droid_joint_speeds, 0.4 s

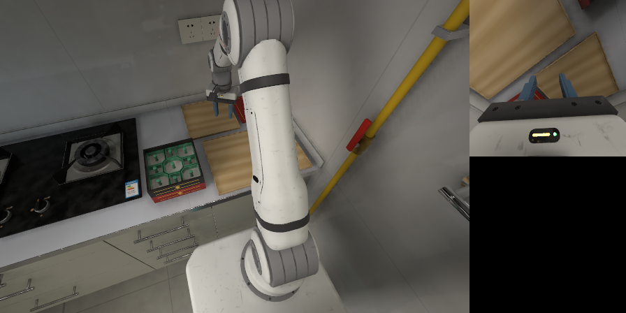R joints 4 34 97 0 50 27, 619 -40 112, 0 0 -100, 52 85 0, 46. Torso joints 485. Base. Camera -6 126 688, 57 -19 -80, -32 -95 0

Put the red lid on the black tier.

[0.31, 0.33, -0.62, 0.02, 0.29, -0.07, 0.58, 0.000, 0.000, 0.000, 0.000]
